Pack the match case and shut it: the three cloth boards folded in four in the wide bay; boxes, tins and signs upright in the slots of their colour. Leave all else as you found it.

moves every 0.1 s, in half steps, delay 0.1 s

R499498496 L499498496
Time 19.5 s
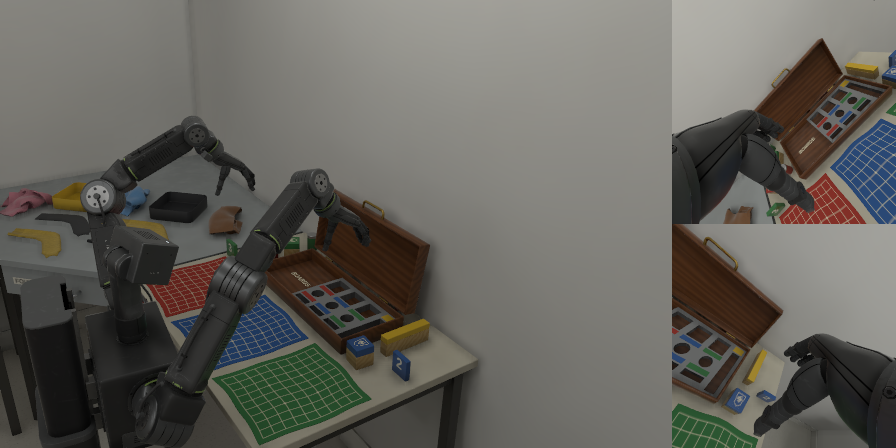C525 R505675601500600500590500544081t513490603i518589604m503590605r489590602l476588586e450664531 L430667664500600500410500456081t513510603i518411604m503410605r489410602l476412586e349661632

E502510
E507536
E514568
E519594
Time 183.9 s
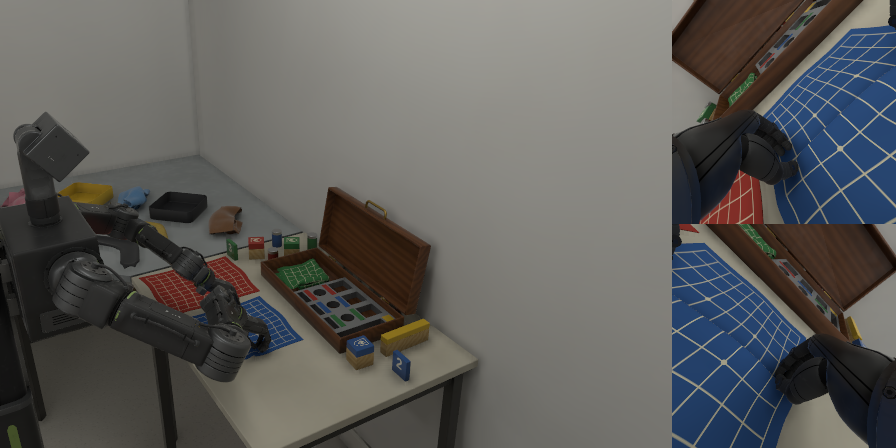C525 R446759609501600500585499552000t514540600i518548603m504550604r490550602l477552592e441701523 L420758652501600501414501448015t513473604i517446605m504445605r490446602l477445592e338701683

Rt499489504i500504501m500502501r500501500l500501500 Lt502484495i500508498m500504499
Rt500495503i500501501m500501501r500498500l500498500 Li500507498m500504499r500502500l500502500
Rt500500501i500499500m500500501
Rt501509497i500495498m500498499 Lt500495499i500504499m500502500r500502500l500502500
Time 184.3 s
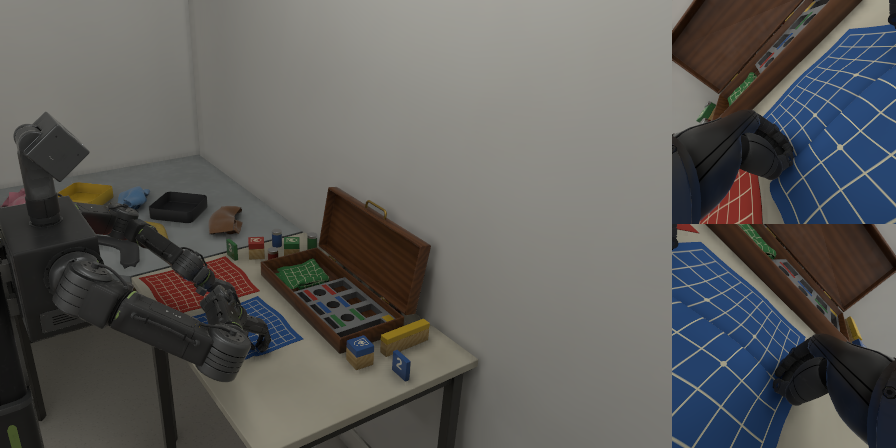C525 R446759609501600500585499552002t513535602i518549604m504550605r490548603l477550592e442701523 L420759652501600501414501448000t514460600i518452604m504450604r490450602l477449591e338701683

Rt501511496i499494498m500496499r500498500l500498500 Lt498511505i500497502m500499502r500499500l500499500
Rt501508497 Lt499508503i500498501m500499501r500502500l500502500
Lt500499500i500503500m500502500r500503500l500503500
Rt501506497i500494498r500499500l500499500 Lt500504501i500500501m500500501r500502500l500502500
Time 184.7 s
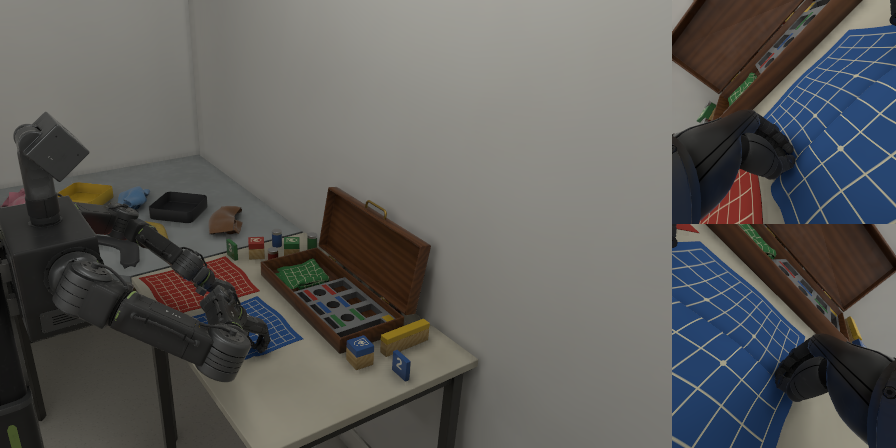C525 R446759609501600500586499552000t513540601i517548604m504547604r490546603l477548592e441701523 L420759652501600501414501448003t513466603i518451605m504450605r490451602l476450592e338701683

Rt501507497m500499499 Lt500497500i500501500m500501500r500503500l500502500
Rr500499500l500499500 Lt501492497i500504498m500502499l500502500
Lt502485494i499507497m500504498
Rm500499500 Lr500501500
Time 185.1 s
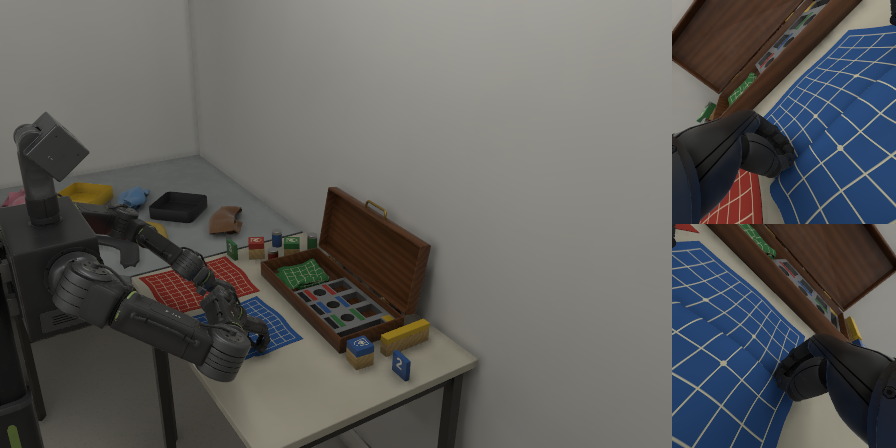C525 R446759609501600500586499552000t513541601i518547604m504547603r490545603l477547592e441701523 L420759652501600501414501448000t513461602i518454604m504453604r490455602l476453592e338701683

Lr500501500
Lt500507503i500499501m500499502r500502500l501502500
Ri500493498 Lt500504503i501502501m500502502r500505500l501505500
Lr500505500
Rr500499500 Lt500499501i500504500m500504500r500505500l500505500
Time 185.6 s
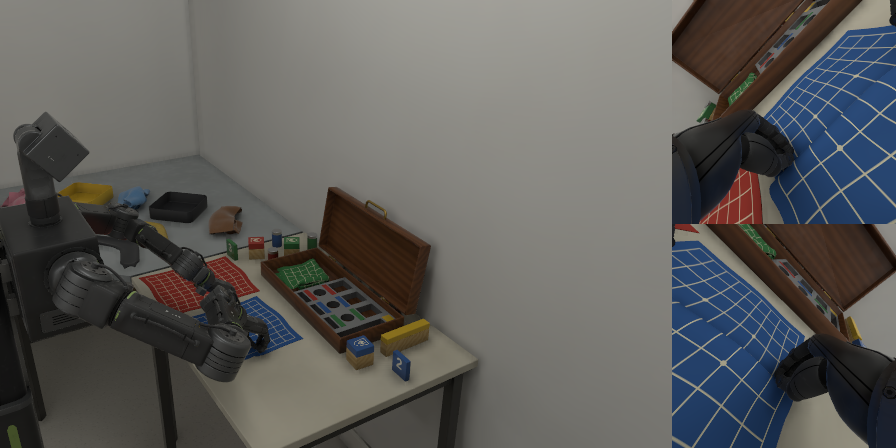C525 R446759609501600500585499552000t513541601i518547604m504547604r490545603l477547592e441701523 L420759652501600501414501448000t512464603i517453605m503454605r490457602l477455592e338701683

Rt502507497m500498500l500499500 Lt500497501i500505500m500505500
Lt500496500i500505499m500505500
Lt500495500i500506499m500505500
Lt501493498m500503499
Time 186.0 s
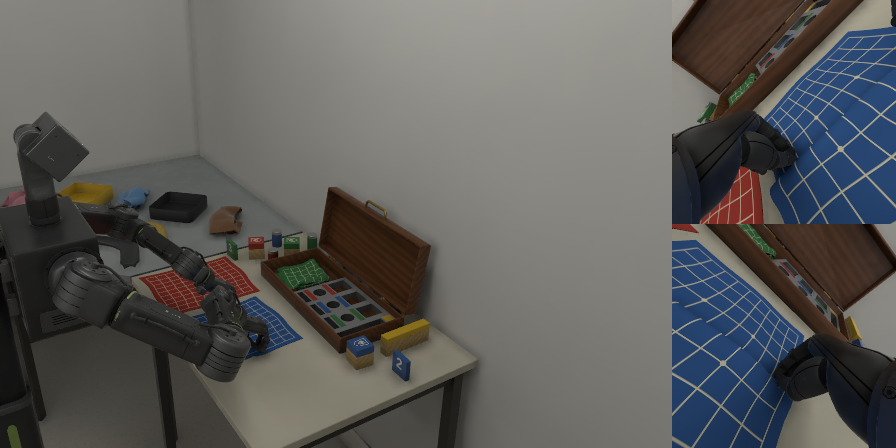C525 R446759609501600500586499552000t513541601i518547604m504546604r490544603l477546592e441701523 L420758652501600501414501448000t512464605i518456606m503458606r489462602l477460592e338701683

Rt501508497 Lt502485495i499509497m500504498
Lt503478491i498512495m501505497
Ri499493498r500499500 Lt503478491i498513495
Rm500498499l500499500
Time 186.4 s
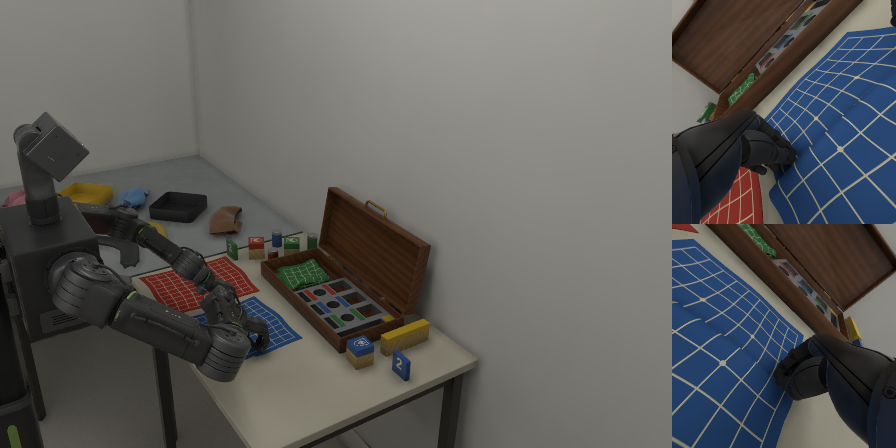C525 R446759609501600500586499552000t513541601i518547604m503546604r490544603l477546592e441701523 L420758652501600501414501448000t512461605i518457606m503460605r490462602l477460592e338701683

Rt502508496 Lm500505497
Ri499492497 Lt502481492
Rm500498499r500499500
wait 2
L498498499t503482492
Rt501502499i499495498m500499500r500502500l500501500 Lt502490496i498507497m500501499r500497500l500497500
Rt500494502i500499500m500502501r500505500l500504500 Lt501502499i499499499m500495500r500493500l499492501
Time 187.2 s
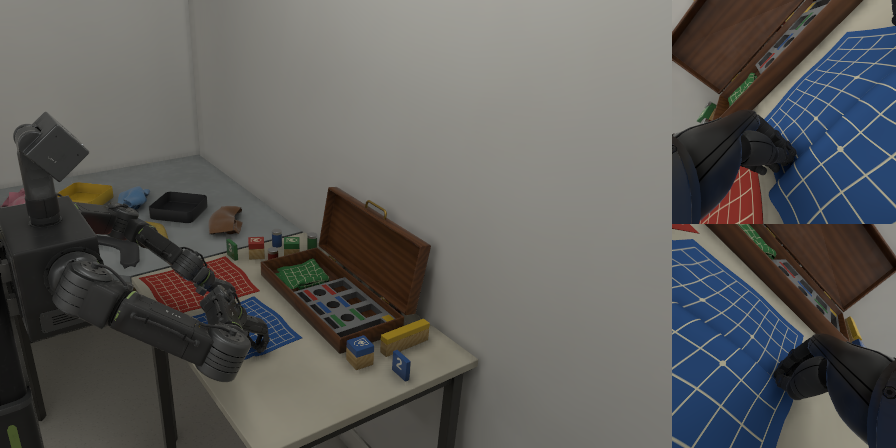C525 R446759609501600500585499552000t513541601i518547605m503545604r490543603l476545592e442701523 L420758652501600501414501448000t512460604i519457606m504461605r490462602l477460592e338701683

Rt500490503i500502500m500503501r500506500l500505500 Lt501509500i500493501m500491501r500491500l499490501
Ri500502501m500503501 Lt500509500i500495499m500492500l500494500
Rt500493502 Li499496499r500495500l501496499
Rt500494502
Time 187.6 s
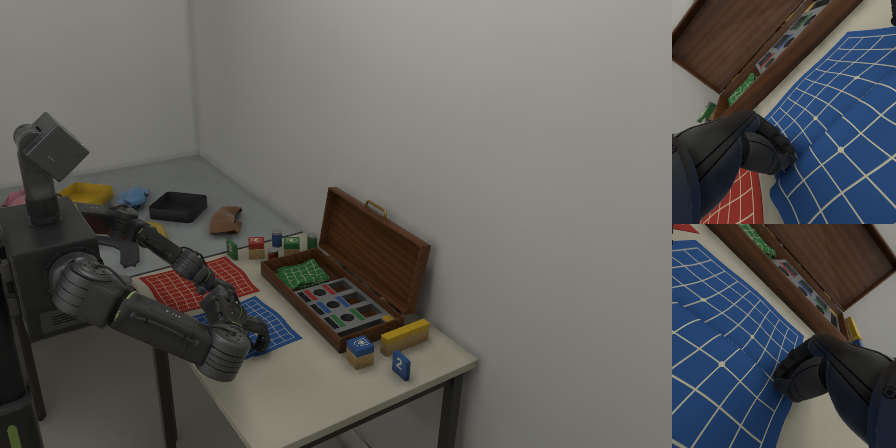C525 R446758609501600500585499552000t513535603i518547605m503548605r490548602l476549592e442701523 L420758652501600501414501448000t513466604i518453606m504453605r490454602l476451592e338701683

R498500499t500494501 L498500499i499500500
Rt500491501i500504500m500503500r500503500l500503500 Lt500504500i500498500m500497500r500497500l500497500
Rt500490501 Lt500504500
Lt500505500m500498500
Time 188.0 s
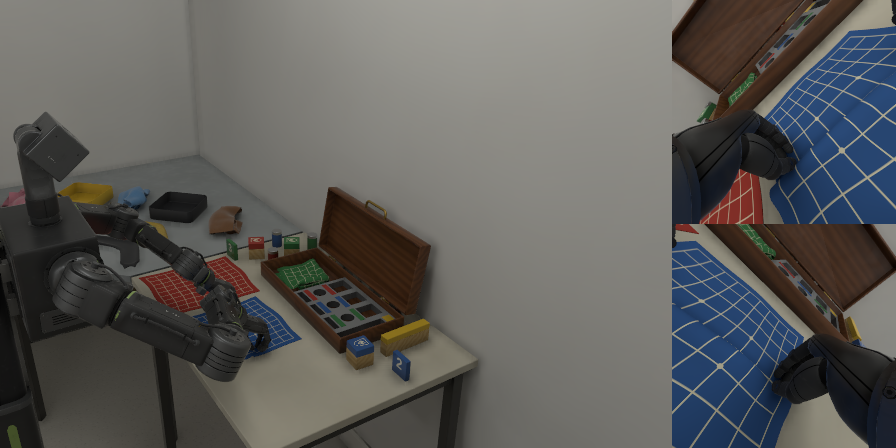C525 R446758609501600500586499552005t513531604i518548605m503549605r490549603l476550592e442701523 L420758652501600501414501448006t512469604i517451605m504451605r490451602l477449591e338701683

Rt500493501i500501500
Rt501492501i500503500m500503500r500503500l501503500 Lt501506500i500497500m500497500r500497500l500497500
hold
Rt501491501i500504500m500505500r500505500l500505500 Lt501508500i500495500m500495500r500495500l500495500
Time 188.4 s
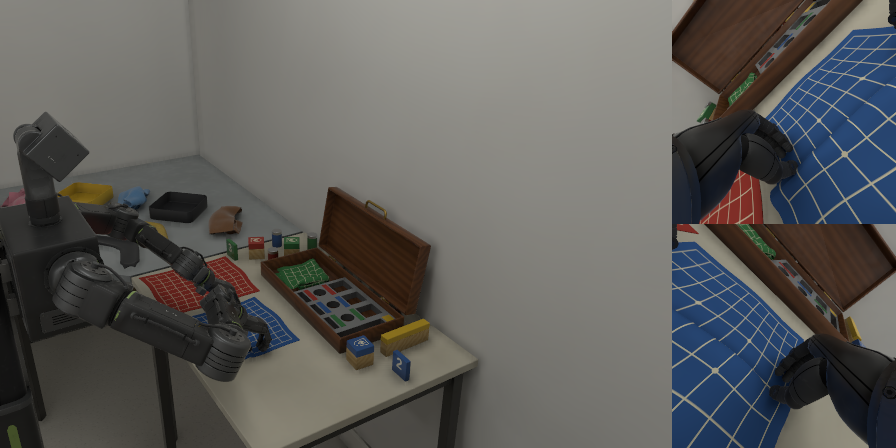C525 R446758609501600500586499552014t512525604i518552605m503551605r490552603l477553592e442701523 L420758652501600501414501448013t512474604i517448605m504449605r490448602l477447592e338701683

Ri500503500l500504500
Rt500493500 Lt500505500
Rt500495500
Rt500494500i500503500m500503500r500503500l500503500 Lt499504500i500497500m500497500r500497500l500497500
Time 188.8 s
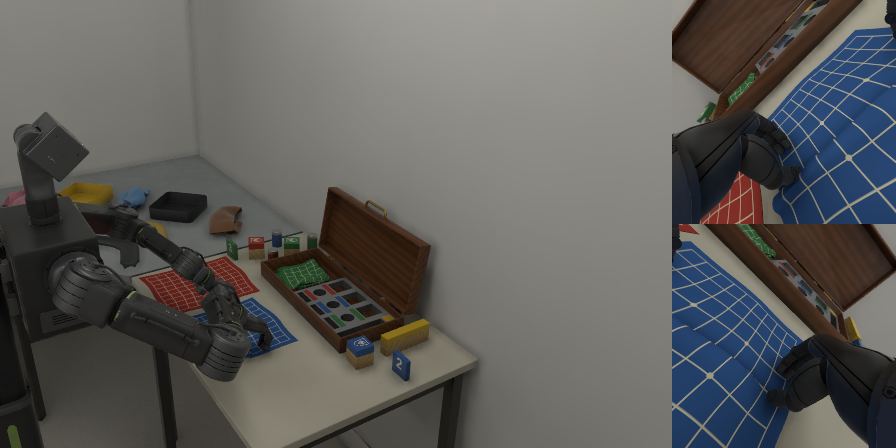C525 R446758610501600500586499552024t513519605i518556605m503556605r490557603l477558592e442701523 L420758652501600501414501448024t513480604i517444605m504444605r489444602l477442592e338701683

Ri500503500 Lt499504501
Rt500493500i500505500m500505500r500505500l500505500 Lt499506501i500495501m500495501r500495500l500495500
Ri500504500 Li500497500l500496500
Rt500494500i500505500m500505500r500504500l500505500 L496500499t500506500i500495500m500495500r500495500l500495500
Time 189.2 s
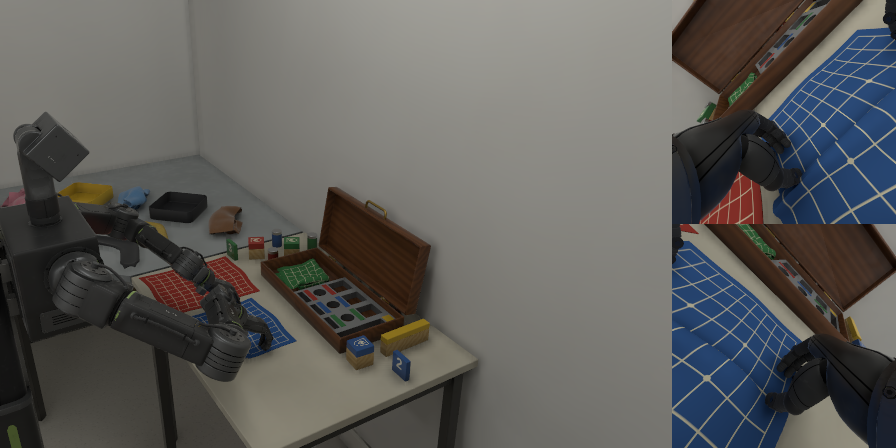C525 R446758609501600500586499552033t513514604i518560605m503560605r490561603l477562592e442701523 L420758652501600501414501448033t512485605i518440605m504440605r489439602l477438592e338701683

Rt500495500i500504500r500503500 Lt500505500m500496500l500496500
Lm500496500
Lm500498500
Rt500496500i500503500m500503500r500504500l500503500 Lt501504499i500497500m500497500r500497500l500497500
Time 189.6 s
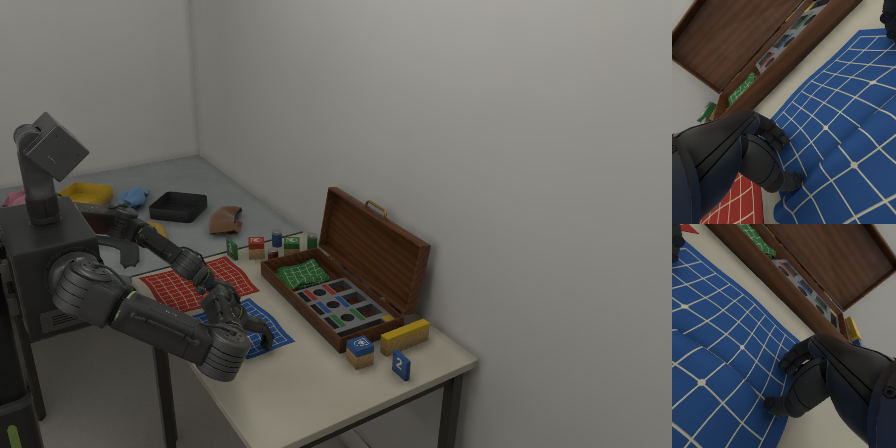C525 R446758609501600500586499552041t513510604i518564605m503564605r489564603l477566592e442701523 L420758652501600501414501448041t512489605i518436605m503436605r489436602l477434592e338701683

Lm500497500
R497500501t500494500i500505500m500505500r500505500l500505500 Lt501506499i500496500m500495500r500495500l500496500
Lt500505500i500496500m500495500r500496500
Lt500505500i500497500m500495500l500497500
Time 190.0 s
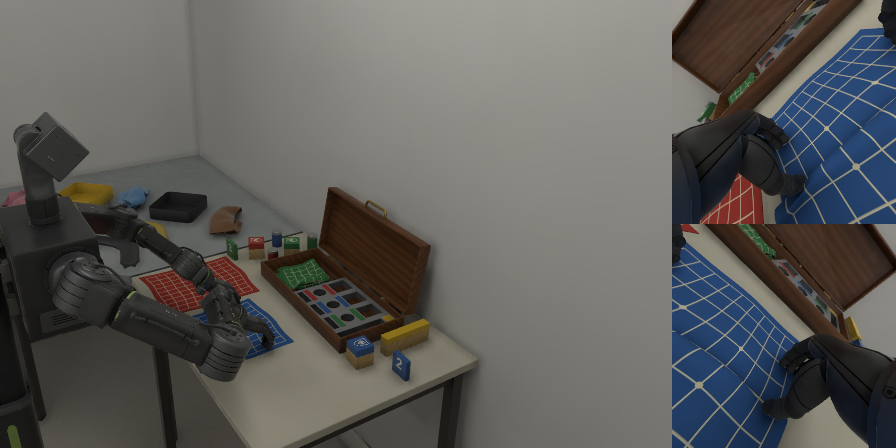C525 R446758610501600500586499552049t512507604i518568605m503568605r489569603l477570592e442701524 L420758652501600501414501448047t513492604i518432605m503433605r489432602l477430592e338701683

Rt500498500 Lm500496500
Rt500497500i500503500m500503500r500503500l501501500 Lt500505500i500497500m500494500r500497500l501497500
Lm500494500
Rt500496500i500504500m500505500r500505500l500504500 Lt500505500i500495500m500493500r500495500l500496500
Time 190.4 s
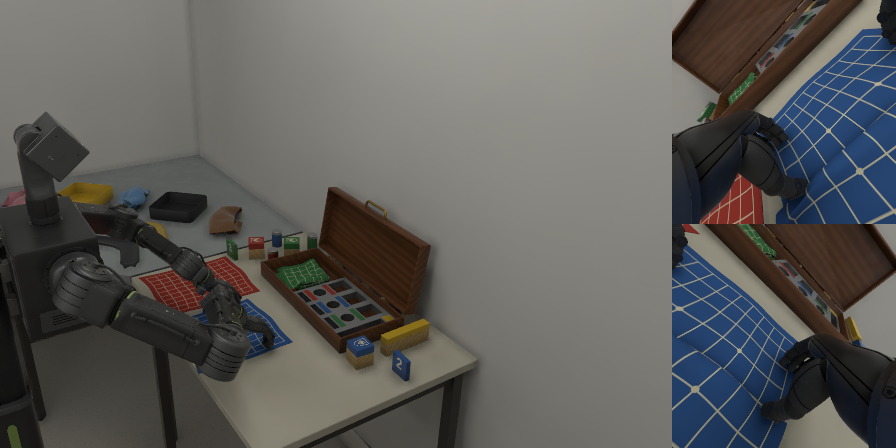C525 R446758610501600500586499552055t512504604i518572605m503571605r489572603l477573592e442701524 L420758652501600501414501448057t513497604i518428605m503426605r489428602l477426592e338701683

Rt500496500i500504500l500504499 Lm500494500
Lm500497500
Lm500501500l500499500
R498500499t501496499i500503500m500504500r500503499l500502500 L497498498t500503500i500497500m500500501r500497500l500496499
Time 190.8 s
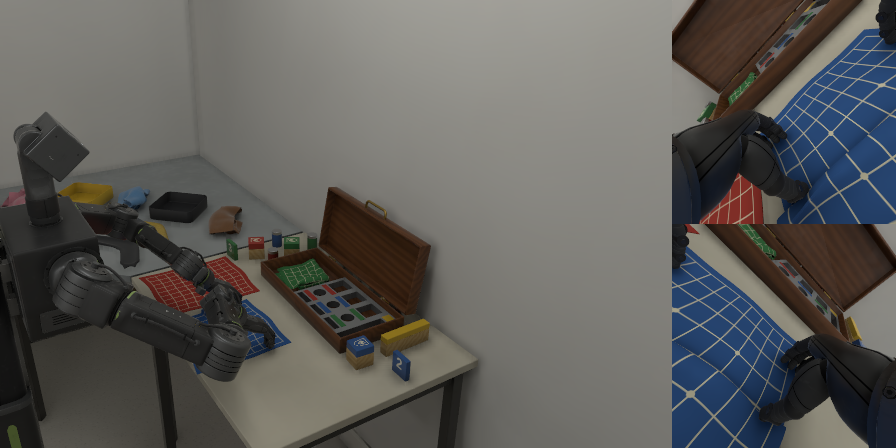C525 R446758610501600500586499552062t512501604i518575605m503574605r489575603l477576591e442701524 L420759652501600501414501448064t513499604i518425605m503422605r489425602l477425592e338701683

Rt501497500 Lt500501500
Rt501495500i500504500m500505500r500505500l500503499 Lt500501500i500496500m500498500r500496500l500496498
Rt500496500i500503500m500505500r500504500l500504499 Lt500502500i500497500m500497499r500496500
Rt500496500 Lm500496499
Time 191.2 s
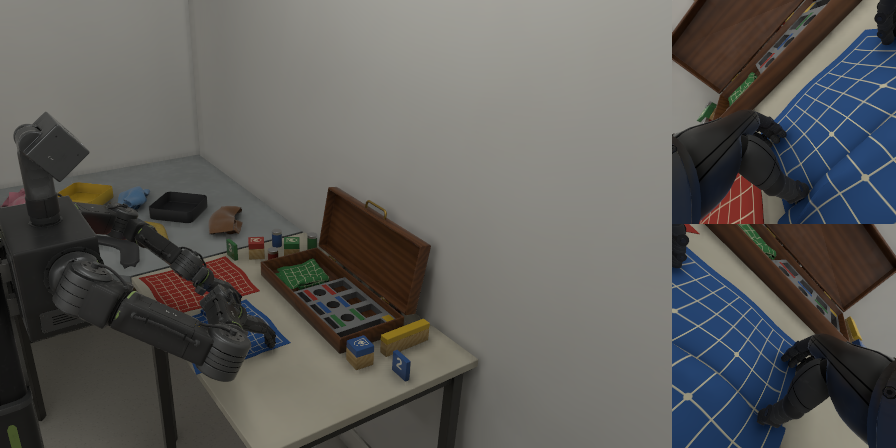C525 R446758610501600500585499552070t513497604i518579605m503579605r489580602l477580590e442701524 L419758652501600501414501448068t513501604i518421605m503421605r489420602l477422590e337701683

Lm500498500
Rt500499500 Li500499500
Rm501500500
Rt500503501i500499500m500499500r500497500l500499500
Rt500512502i500495501m500496501r500494500l500497501
Rt500519502i499491501m500495501
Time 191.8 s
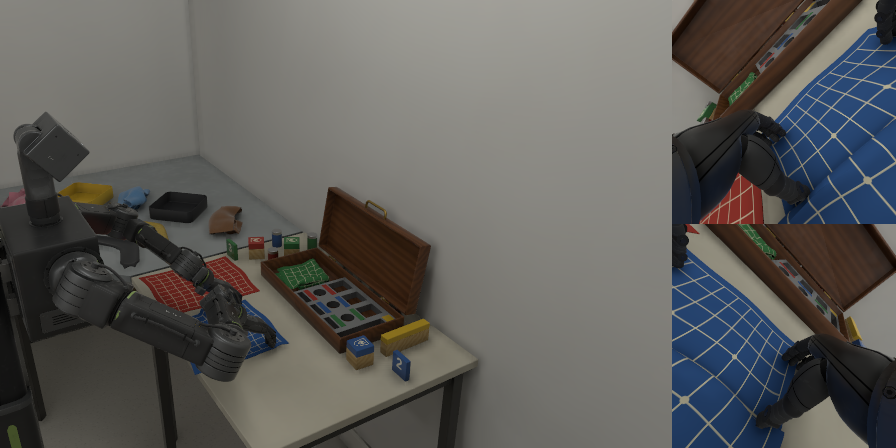C525 R446758610501600500586499552073t513495604i518580605m503581605r489580602l477579590e442701524 L419758652501600501414501448071t513502604i518419605m503419605r489419602l477422590e337701683

Rt501520501i499491501m500495500
Rt501514500l499501500
Rt500490498i500508499m500504500r500506500l499507497
Rt500484498m500505500
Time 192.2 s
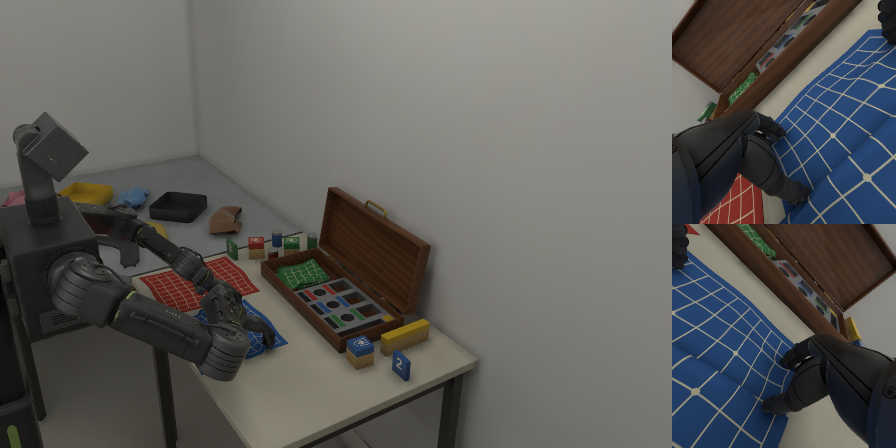C525 R446758610501600500585499552050t513511606i517571607m503576605r489575602l478574592e442701524 L419758652501600501414501448071t513502604i518419605m503419605r489419602l477422590e337701683

Rt500481497
Rt500487497
L499498502
Rt500499500
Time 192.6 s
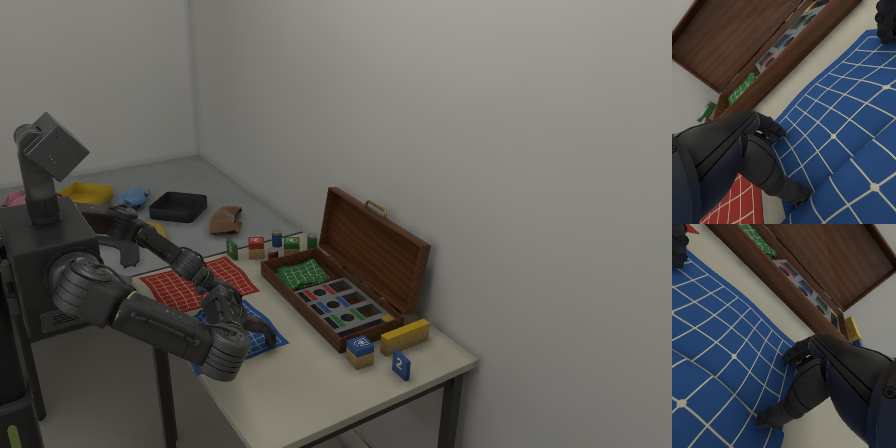C525 R446758610501600500586499552074t513494603i517580606m503580605r489581602l477578590e442701524 L420758652501600501414501448071t513502604i518419605m503419605r489419602l477422590e337701683

Rt500505502
Rt500506502
Rt500506501m500501500 L498500499
hold
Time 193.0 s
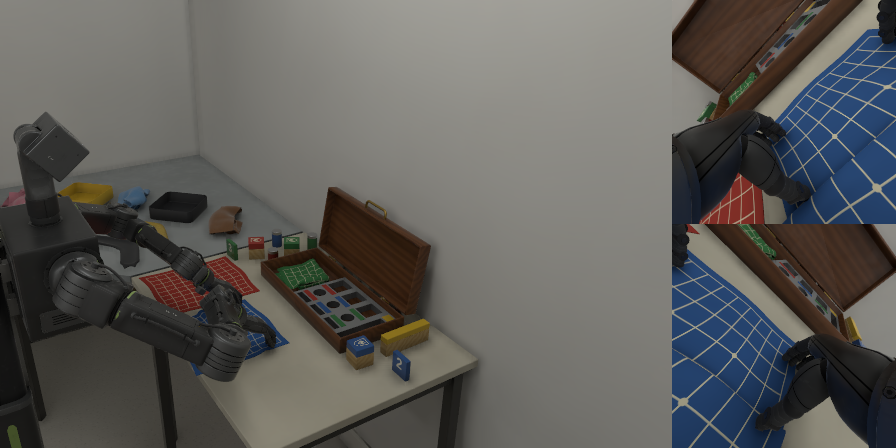C525 R446758610501600500586499552074t512494604i517580605m503580605r489581602l477579590e442701524 L420758653501600501414501448071t513502604i518419605m503419605r489419602l477422590e337701683

Rt500504500
hold
Rt500503501
Rm500499500
L498498499
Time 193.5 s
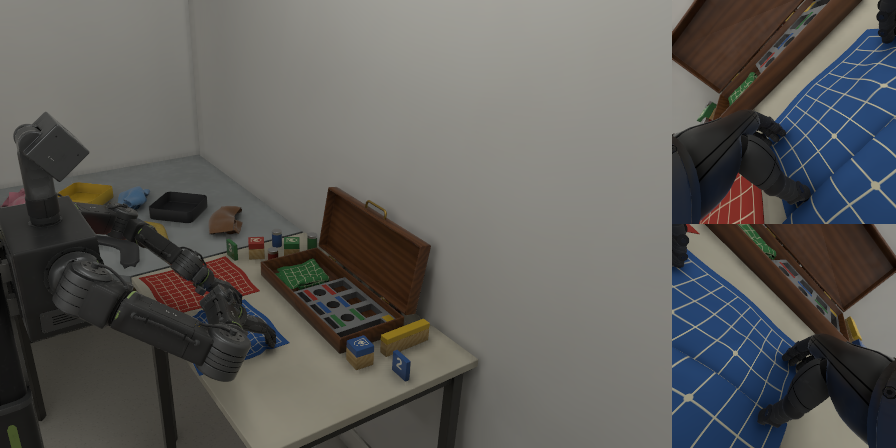C525 R446758610501600500586499552069t512499605i517580605m503581605r489581602l477579590e442701524 L420758653501600501414501448071t513502604i518419605m503419605r489419602l477422590e337701683

R496494502 L498494499
R496490507 L500488500
R494486508 L500484500
R494484508t500499500 L500482500
R494482508t500498499 L500482500
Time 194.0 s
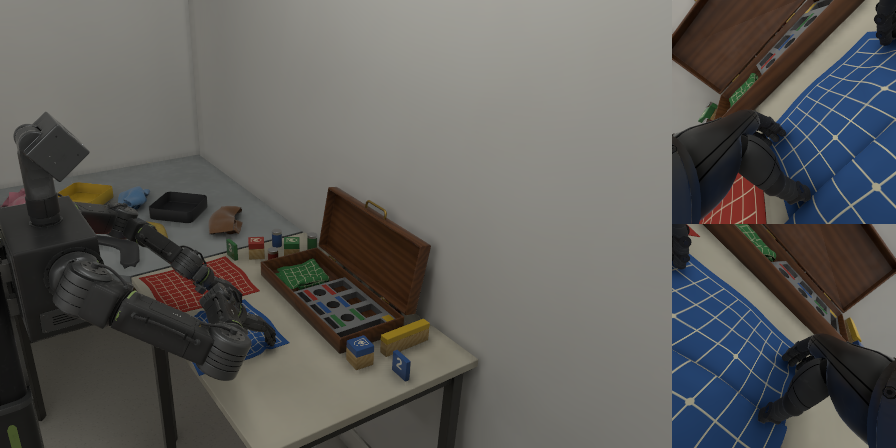C525 R446757611501600500586499552068t513500605i517580605m503580605r489581602l477579590e442701524 L420757653501600501414501449071t513502604i518419605m503419605r489419602l477422590e337700684

R496484509t500500499i500498500m500498500r500498500l499500500 L502484501t500497500i500502500m500503500r500502500l499498499
R507486514t500502500m500499500 L510488507t500492501i500503500m500502500l499499500
R520490518t500509501i500495500m500496500r500496500l500499501 L518490512t500496500m500502500l499500500
R529494521t500501500i501500500m500499500 L525492517t500496500i500502500m500501500r500503500
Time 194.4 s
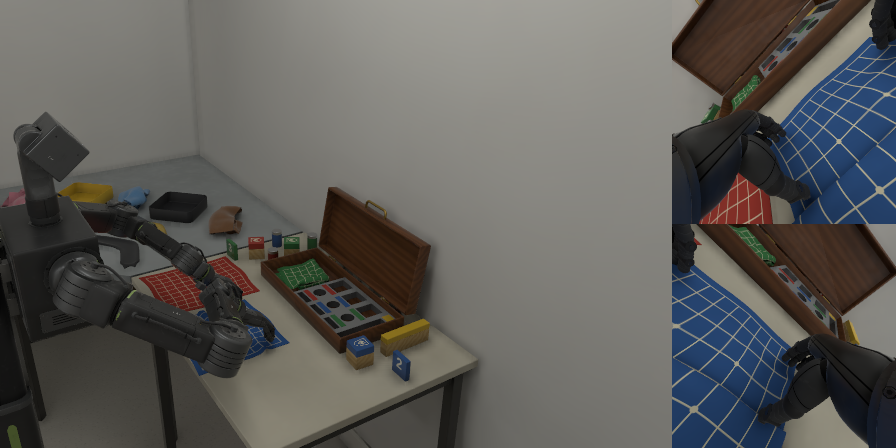C525 R445755612501600500586499552067t513500604i517579605m503579605r489580602l477578591e442700526 L420755653501600501414501449067t513500604i518421605m503421605r489420602l477422591e338699684

R531494523t500505500i500498500m500498500r500495500l500498501 L528494519t500492500i500505500m500503500r500505500l500502501
R531494523t500499499i500498500m500497500r500497500 L528494519t500498500i500504500m500505500
R531494523500500500500t500501500i500499500m500499500r500496500l500496501 L527496518t500494500i500503500m500502500r500505500l501504501
R531496523t500507500i500495500m500497500r500497500 L527494518500498500500t500501500i500503500m500502500r500502500
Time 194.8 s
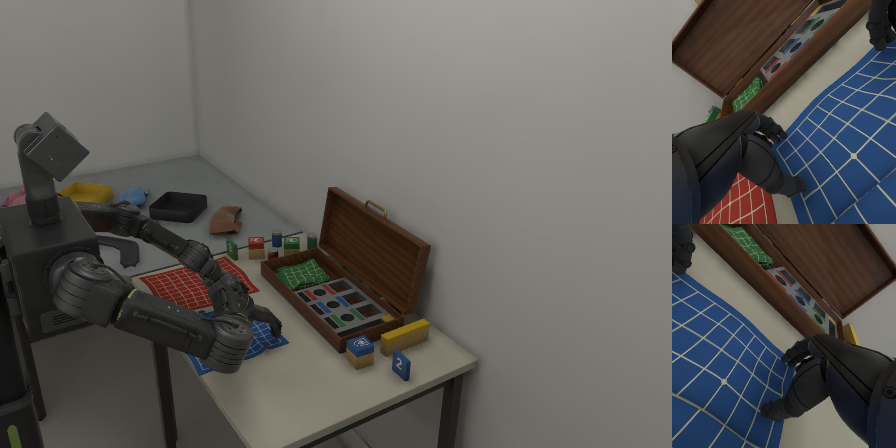C525 R451754616501600500585499552059t513505605i518576605m503577605r489575602l477576591e442699529 L425754656501600500414501448056t513493604i518426605m503423605r489425602l476423591e340699684

R531496523t500504500m500495500r500496500l500497500 L527494518t500498500i500504500m500505500r500504500l500504500
R532494524502500501500r500497500l500498500e505488522 L528494519i500504500r500503500
R529494521i500499500m500499500 L527494518500500500500t499500500i500501500m500501500
R520494513500500500500t500507500i500497500m500499500 L518496512t500494500i500503500m500501500
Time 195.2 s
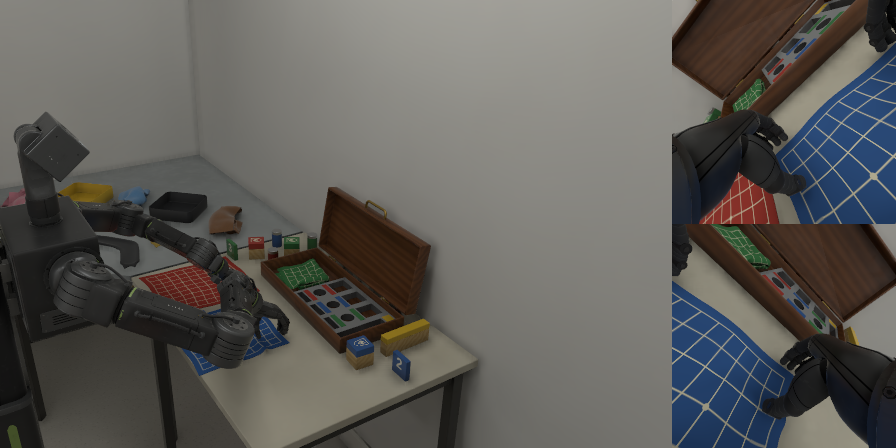C525 R456754620500600500585500552051t513509605i517572605m503572605r489571602l477572592e443698532 L430753659500600500415500448051t513492604i518429605m503428605r489429602l477428592e343698683

R510496507t500501500i500498500m500498500 Lt500499500i500501500m500502500
Rt500505500i500497500 Lm500502500
Rt500497500i501500500 Lt500502500
Ri500501500
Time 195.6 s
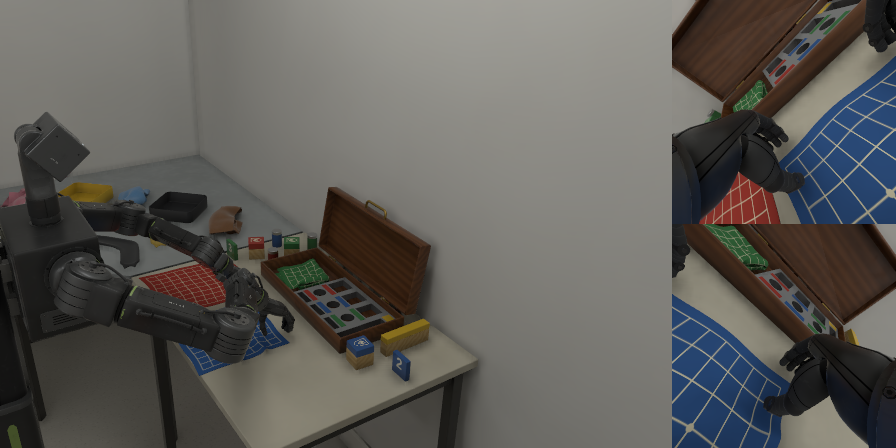C525 R459753622500600500585500552045t513512605i517569605m503570605r489570602l477572592e443697534 L432753661500600500415500448047t513490604i518431605m503430605r489430602l477428591e344698682

Ri500501500
hold
hold
R497500501
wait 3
R500504500t500501500r500499500l500499500 L499504504m500501500r500501500l500501500e504496501
R502510501500498500500i500498500m500499500r500498500 L500510507500498500500m500501500r500502500e506498499
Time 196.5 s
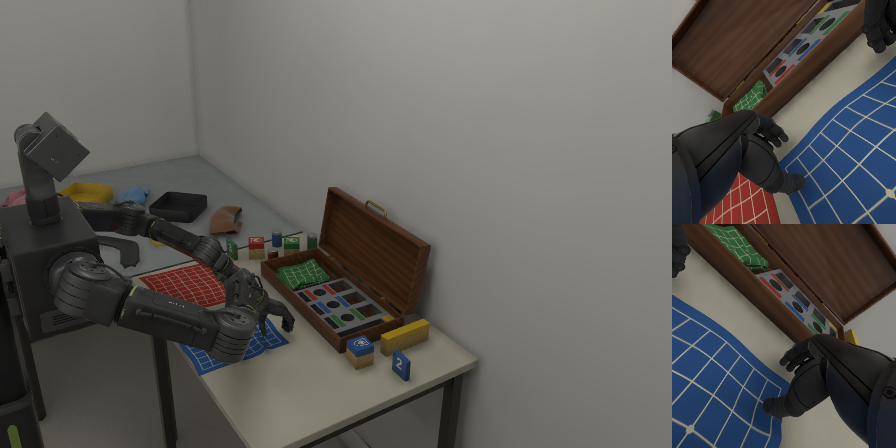C525 R459753622500600500586500552048t513509605i518570606m503570605r489570602l477572592e443697534 L432753661500600500415500448048t513490604i518431605m503430605r489430602l477428591e344698682

R505514503500496500500t500505500l500499500 L501514510500496500500t500499500i500501500m500502500
R507514504501496498500t500501500m500498500l500499500 L502514511l500501500
R507516504501496498500t500504500i500498500r500499500 L502516511501496498500t500495500i500503500r500501500
R505516503501496498500t500499500i500499500 L502516511501496498500t500499500i500501500
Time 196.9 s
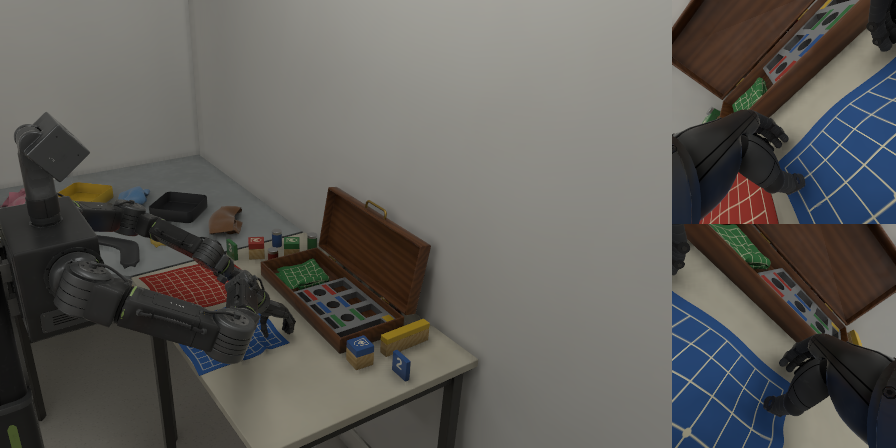C525 R460755623500600500585500553044t513512605i518568606m503569605r489569602l477570592e443698535 L433755662500600500415500447046t513490604i518431605m503432605r489431602l477430592e344698682

R502512501 L500512507
R500508500 L501508503
R498506499 L500506500
R498506499 L498506499
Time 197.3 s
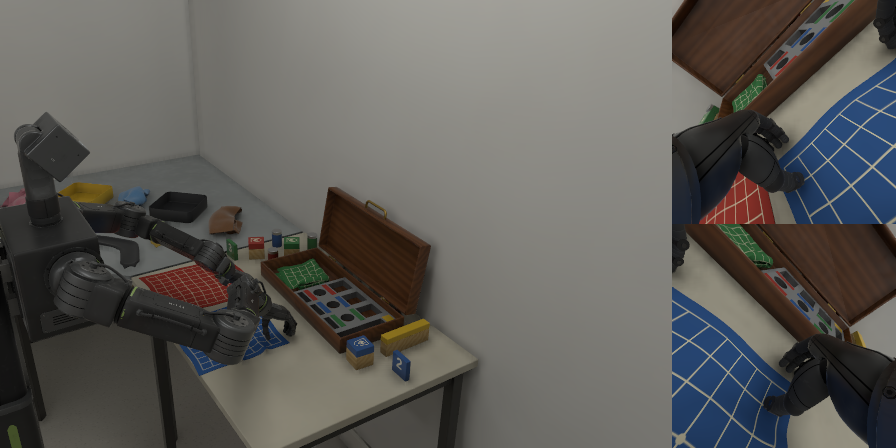C525 R460758623501600500584499555043t513512605i518567606m503568605r490568602l477570592e442699535 L433757664501600500416501445044t513488604i518433605m504432605r489432602l477430592e344699682

R498506499 L498506499
R498504499
L498502499
hold
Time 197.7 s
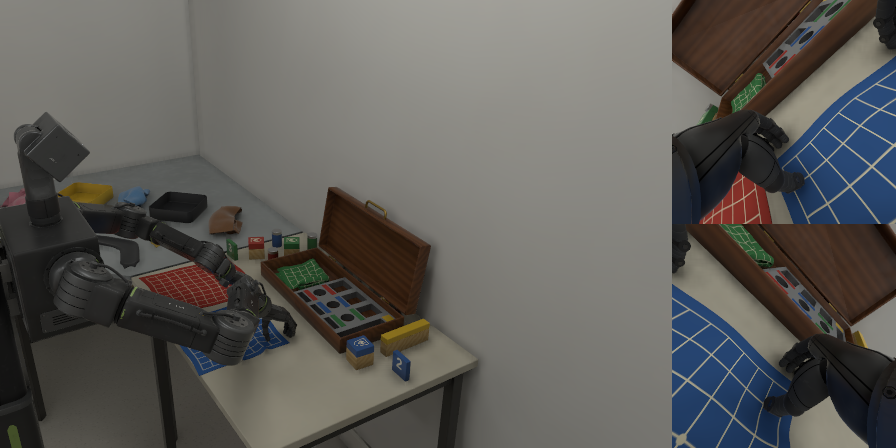C525 R460758623501600500584499555044t512511605i518567606m503568605r490568602l477570592e442700535 L433758664501600501416501445044t513489604i518433605m504432605r489432602l477430592e345699681

hold
Rt500502500i500498500m500498500r500498500l500498500 Lt500498500i500502500m500503500r500502500l500502500
Rt501505500i500497500r500493500l500494500 Lt500496500m500501500r500506500l500506500
Rt500502500i500498500r500498500l500499500 Lt500498500m500502500r500502500l500502500
R501504498t501506499i500497499m500498499r500495500l500495500 Lt500494500i500503500m500501500r500505500l500505500
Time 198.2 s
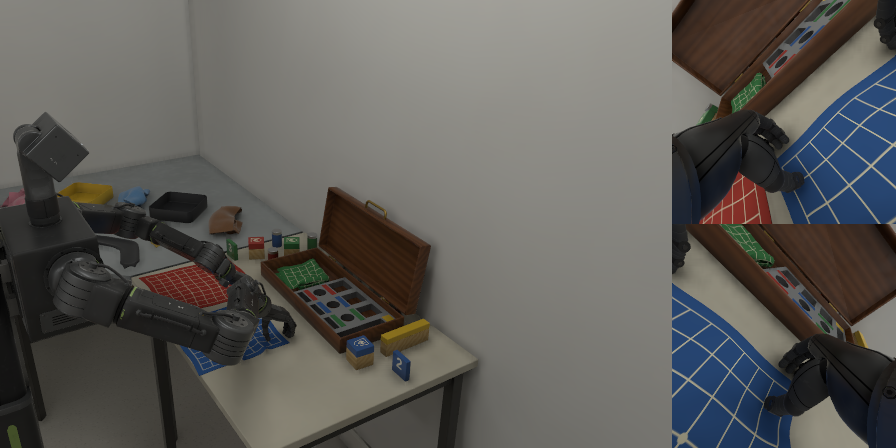C525 R460758623501600500584499555041t512513605i518565606m503566605r490564602l477566592e442700535 L433758664501600500416501445041t512488604i518434605m504434605r489435602l477434592e345699681

Rt500502500i500498500m500497500r500499500l500499500 Lt500498500i500502500m500502500r500501500l500501500
Rt500503500i500498500m500499500r500495500l500495500 Lt500497500m500501500r500504500l500504500
Rt501508499i500495500m500498500l500496500 Lt501491498i500505499m500503499r500504500l500503500
Rt501500500i500499500m500499500r500499500l500499500 Lt500497500i500503500m500504500r500501500l500501500
Rt501506500i500497500m500498500r500497500l500497500 Lt500495500m500502500r500503500l500503500
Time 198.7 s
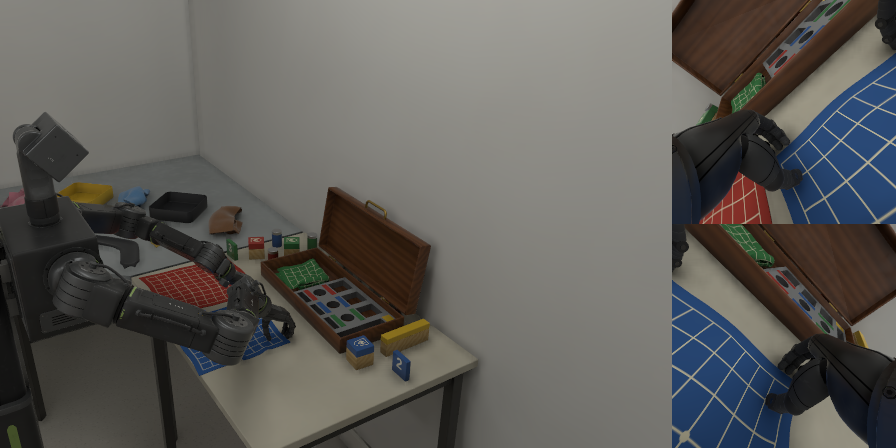C525 R460759623501600500584499555032t513517604i518560605m503563605r490560602l477561592e442700536 L433759664501600500416501445031t513481604i518439605m504437605r489440602l477438592e345699681

Rt501511498i500495499m500496499r500497500l500497500 Lt501491499i500505500m500503500r500503500l500503500
Rt501518496i500491498m500495499 Lt501483496i500509498m500505499r500504500l500504500
Rt501516496i500491498m500494499r500497500l500497500 Lt501484496i500509498m500506499r500503500l500503500
Rt501511497m500495499r500497500l500497500 Lt501488497i500508499m500506499r500504500l500504500
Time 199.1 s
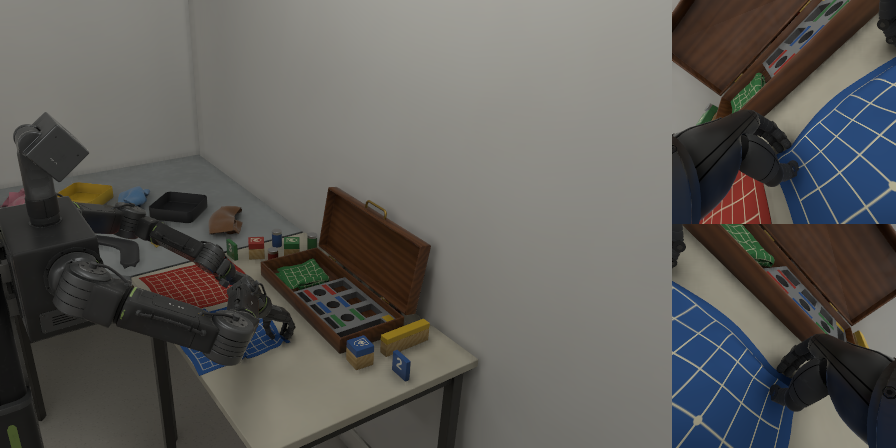C525 R461759624501600500584499555012t514532601i518553604m503558604r490557602l477558592e442700535 L433759664501600501416501445011t514468601i518447604m504442604r489443602l476442592e345700681

Rt500503500i500496500m500496500r500496500l500496500 Lt499512503i500495502m500499501r500497500l500497500
Rt500497502i500500501r500496500l500496500 Lt499517504i500492502
Rt499495503m500499501r500496500l500496500 Lt499517504i500491502
Rt499495502r500498500l500498500 Lt499506501i500497500m500501500r500501500l500501500
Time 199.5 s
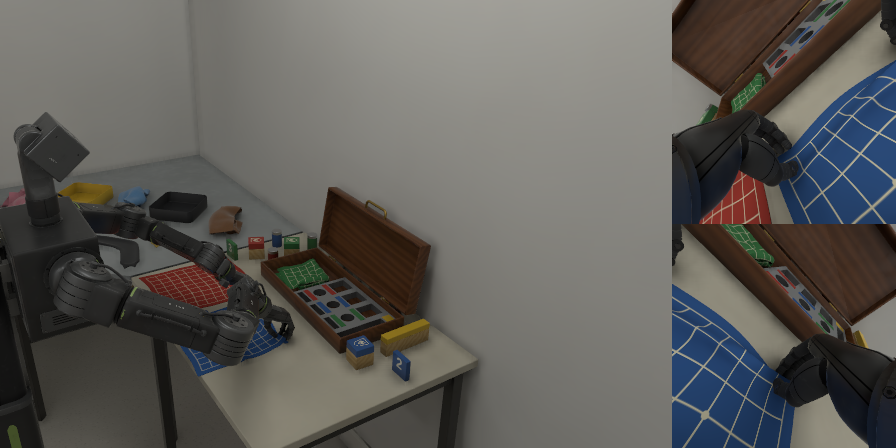C525 R460759623501600500584499555007t514533601i518551604m504555604r490552602l477554592e442700535 L433759664501600501416501445022t513476604i518443605m504442605r489441602l476440592e345699681

Rt499494502i500503501m500501501r500502500l500502500 Li500502500
R498500499t499493502m500500501r500503500 Lt500499500r500505500l500505500
Rt499493502i500503501r500503500l500503500 Lt500494499i500504499r500505500l501505500
Rt499493502i500503501r500502500 Lt500498500i500503500m500502500r500502500l501502500
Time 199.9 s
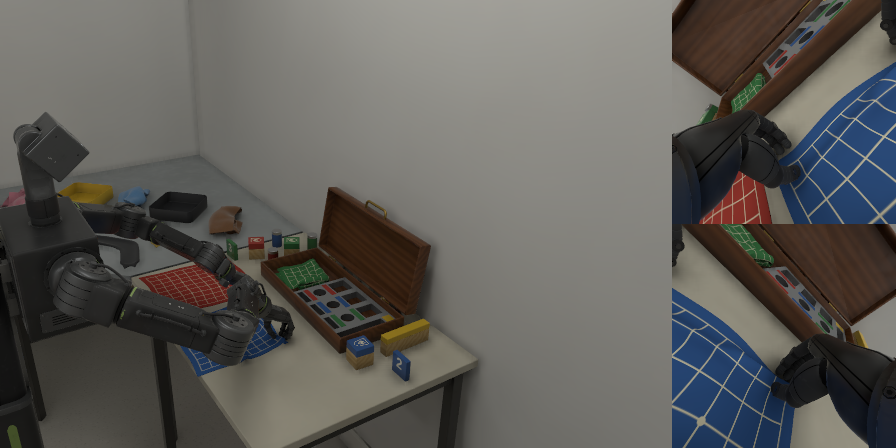C525 R460759623501600500584499555013t513529603i518553605m503555605r490554602l477555592e442700535 L433758664501600500416501445023t513478604i518443605m504443605r489445602l476443592e345699681

Rt500494501i500501500 Lt500497500i500503500m500501500r500503500l500503500
Rt500493501 Lt501492498i500505499m500502499r500503500l500503500
Lt500500501i500501500m499500500r500501500l500501500
Rt500500501i500499500m500499500r500495500l500495500 Lt500494499i500504499m500502500r500503500l500503500
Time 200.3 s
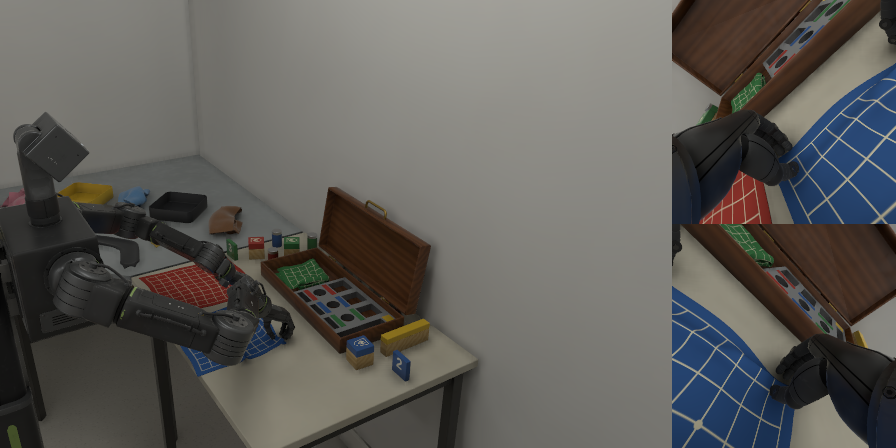C525 R460759623501600500584499555016t513526604i518554605m503555605r490555602l477556592e442700535 L433759664501600500416501445015t513473603i518448605m504445605r489448602l477446592e345699681

Rt501507499i500497499m500498499r500494500 Lt501490497i500506498m500504499
Rt500499500i500501500m500499499r500497500l500498500 Lt501486495i500509498m500506499r500503500l500503500
Rt501506498i500497499m500497499r500497500l500497500 Lt501488496i500507498m500505499r500503500l500503500
Rt500499501i500500501m500499501r500501500l501500500
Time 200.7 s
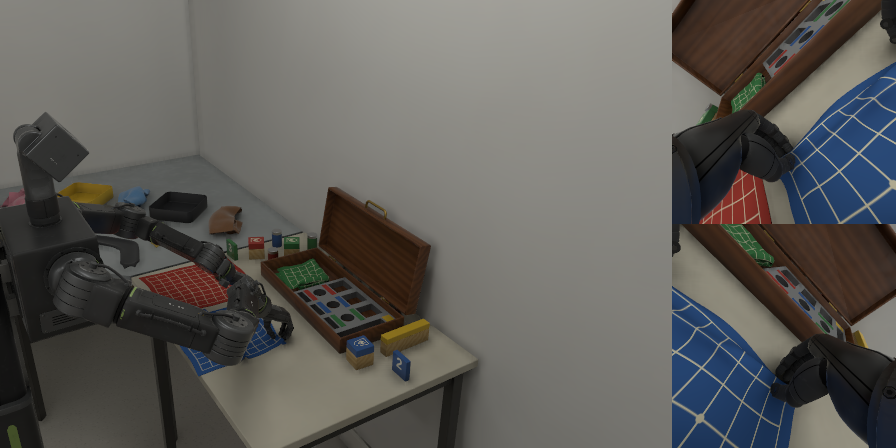C525 R460759623501600500584499555012t513528603i518553605m504553605r489550602l476552592e442700535 L433759664501600501416501445001t514464601i518452604m503449604r489451603l477449592e345699681

Rt500500501i500497501m500497501 Lt501493497i499506498m500503499r500503500l500502500
Rt499497502i500500501m500500501r500501500 Lt501492497l500502500
Rt500504499i500497499m500498499r500496500l500497500 Lm500503499
Rt501512496i500493497m500496498r500495500l500495500 Li500507498
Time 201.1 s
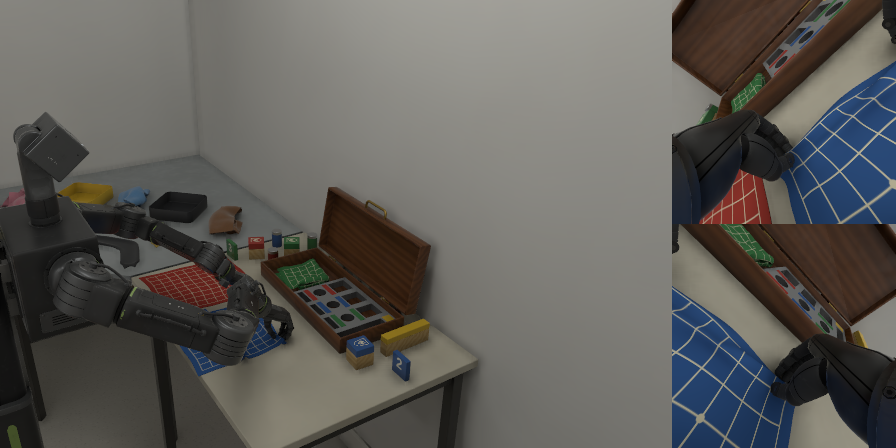C525 R460758623501600500584499555009t513530604i518551605m504551606r489551602l477552592e442700535 L433759664501600501416501445000t514464601i517452604m503451604r489454603l477452592e345699681

Rt501515494i500492497m500495498 Lt501492497i500508498r500501500l500501500
Rt501514495m500495499 Lm500503500
Rr500499500 Lr500502500l500501500
Lt501491497i500508497m501504499l500501500
Ri499493498m500495498r500499500 Lt501490497i500509497l500502500
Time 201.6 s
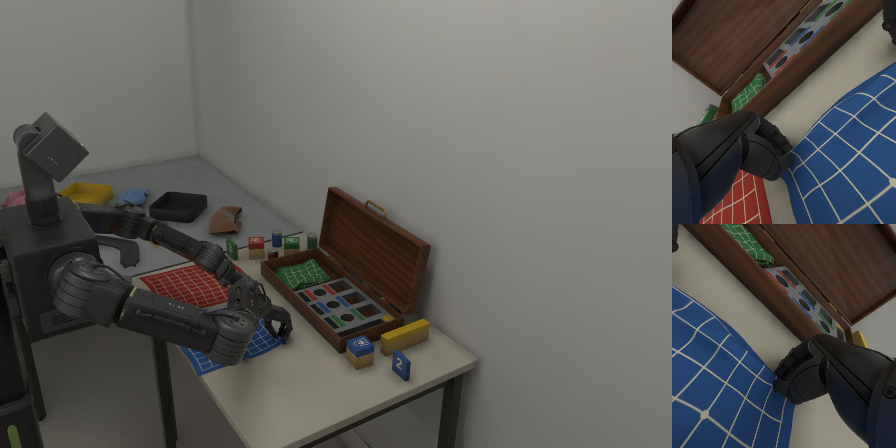C525 R460759623501600500584499555003t513534603i518549604m503549605r489546602l477547592e442700535 L433758664501600501416501445000t514464602i517452605m503452605r489455603l476453592e345699681

Rt502513495i499492498l500499500 Lt501490496
Rr500499500 Lr500501500
Rr500499500 Lt500490496m500504499
Ri500492497m501494498r500499500
Rt502514494l500499500
Rr500499500 Lt500489496m500504498r500501500
Ri499492497 Ll501501500
Li499510496
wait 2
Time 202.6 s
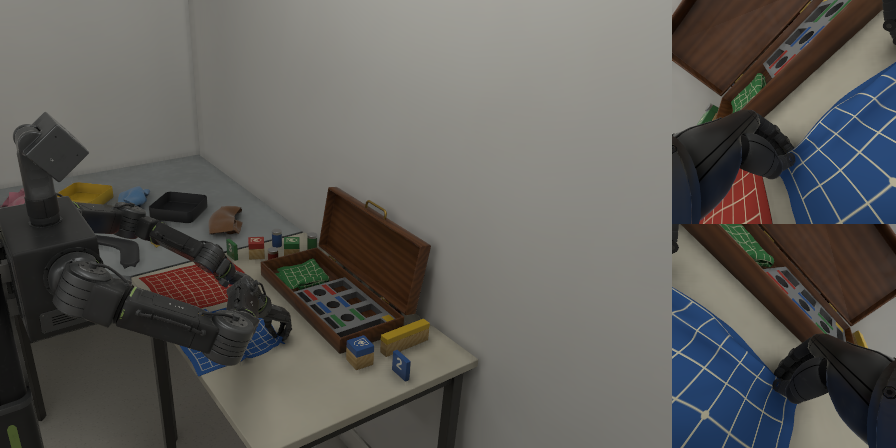C525 R460759623501600500584499555002t513534603i518548605m504549605r489543602l477545592e442700535 L433758664501600501416501445000t514464602i518452605m504452605r489458603l477456592e345699681

R505496503 L505498503m500505498
R510492507 L510492507
R514486507 L515488510
R516484508 L517482511
R513482509 L515480510
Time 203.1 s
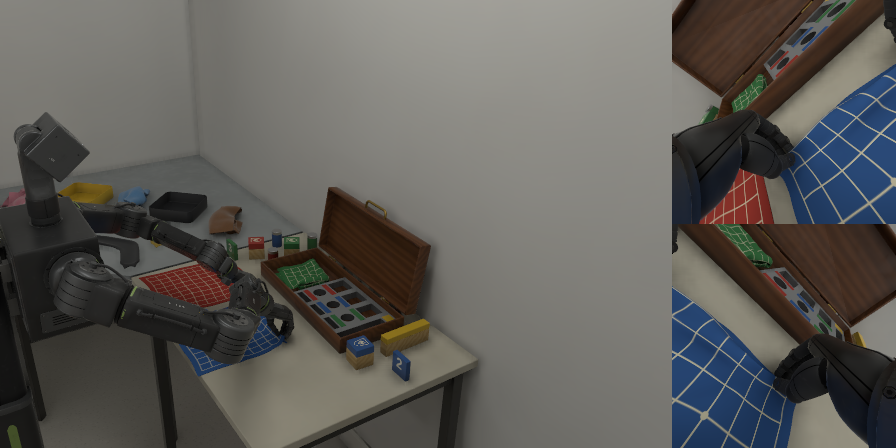C525 R462757624501600500584499555000t513536603i517548605m504548605r489543602l477545592e442699536 L435757665501600500416501445000t514464602i518452605m504452605r489458603l477456592e345699681

R513480509 L515480510
R517476511501498498500 L517478511501502498500
R520472513 L521474512
R522470514502496497500 L523470513502504497500
